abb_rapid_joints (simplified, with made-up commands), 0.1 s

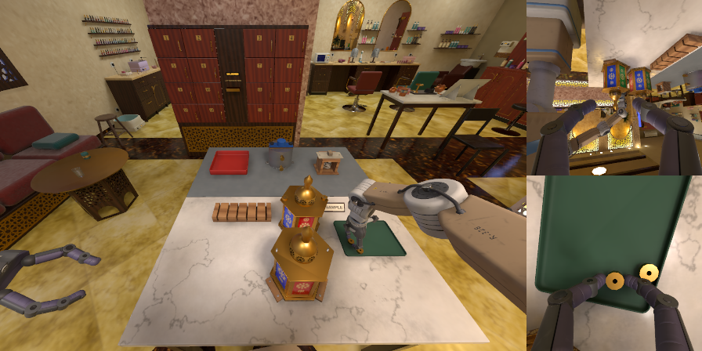R joints 72 27 -124 42 -51 7 -66, 448 -446 21, 2 -18 -98, -100 -4 -2, 23, tips 0 -19 146, 0 20 147. L joints 68 90 -74 109 -53 46 -51, 304 328 320, 9 -82 -57, 99 11 0, 49, tips 0 33 146, 0 -32 147. Torso joints 626. Base. Camera 101 -12 707, 77 -12 -63, -15 -99 0
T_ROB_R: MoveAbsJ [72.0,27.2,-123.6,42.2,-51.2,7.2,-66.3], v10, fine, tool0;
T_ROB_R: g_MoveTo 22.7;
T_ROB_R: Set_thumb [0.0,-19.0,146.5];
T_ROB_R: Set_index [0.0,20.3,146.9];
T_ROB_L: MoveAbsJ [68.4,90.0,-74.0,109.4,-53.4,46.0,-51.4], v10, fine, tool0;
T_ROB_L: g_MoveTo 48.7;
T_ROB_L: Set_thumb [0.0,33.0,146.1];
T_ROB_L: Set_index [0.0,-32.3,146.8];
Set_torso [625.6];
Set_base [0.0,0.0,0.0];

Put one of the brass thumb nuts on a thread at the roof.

T_ROB_R: g_MoveTo 6.6;
T_ROB_R: Set_thumb [0.0,-17.0,145.5];
T_ROB_R: Set_index [0.0,15.7,146.7];
T_ROB_L: g_MoveTo 49.5;
T_ROB_L: Set_thumb [0.0,33.4,145.6];
T_ROB_L: Set_index [0.0,-33.4,146.4];
